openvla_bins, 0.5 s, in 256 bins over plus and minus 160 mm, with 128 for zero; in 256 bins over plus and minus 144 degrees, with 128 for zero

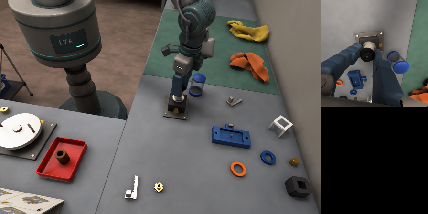R 76 -73 706, -7 63 77, 51 -64 57, 33. Camera 1390, 6 -64 -77

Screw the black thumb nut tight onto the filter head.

134 138 120 125 162 169 76
